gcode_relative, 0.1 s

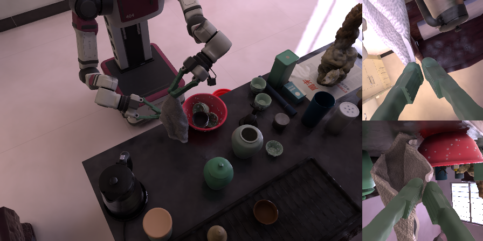R 526 -142 103, 55 75 -36, -68 65 32, 2. L 604 -109 303, 12 -87 -48, 98 4 18, 2. Camera 1111 -378 1021, -47 28 -84, 50 86 0

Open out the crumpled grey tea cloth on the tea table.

T1 G91 G1 X0.0 Y-0.6 Z1.5 A-0.7 B-0.6 C-0.2 S0.3
T2 G91 G1 X0.5 Y1.1 Z0.7 A-0.5 B2.9 C2.8 S0.0
